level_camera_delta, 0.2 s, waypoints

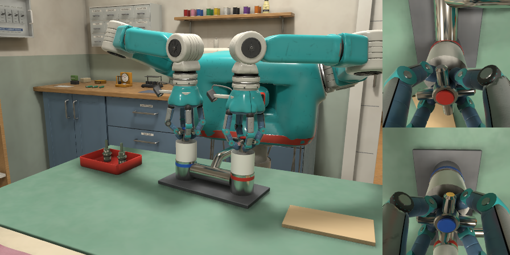R -14 217 847, 0 100 -1, 98 0 19, 14, tips 0 -14 120, 15 0 120, 0 14 120, -13 0 120. L 118 216 757, -1 100 -1, -16 1 99, 14, tips 0 13 121, 14 0 121, 0 -14 121, -13 0 120. Base. Camera 338, 0 23 97, 100 0 0

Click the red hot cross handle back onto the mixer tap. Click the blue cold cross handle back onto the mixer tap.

R500513500501500500486t500527479i462500465m500463466r536500466 L500514500501500499486t500470476i461500463m500539463r538500465 B500500500
